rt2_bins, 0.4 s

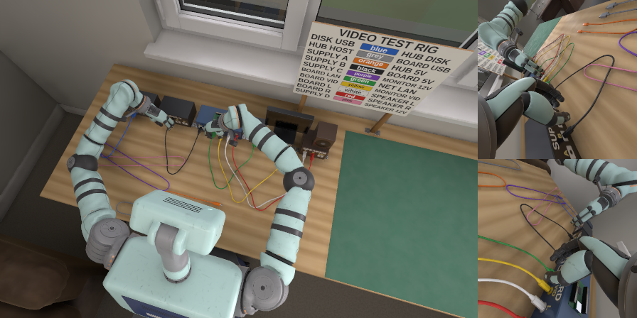R 609 75 840, 5 0 -100, -3 100 -1, 22, tips 13 23 105, 21 55 106, 6 59 106. L 595 279 851, 6 0 -100, 2 100 0, 20, tips 13 -23 105, 20 -56 105, 5 -56 106. Base. Camera 169 -156 1792, 36 11 -93, 27 -96 -1

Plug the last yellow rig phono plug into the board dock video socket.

0 122 131 133 128 125 126 191 128 128 128 128 128 128 127 127 128 128 128 128 128 128 128 189 128 128 128 128 128 128 128 128 128 128 128 128
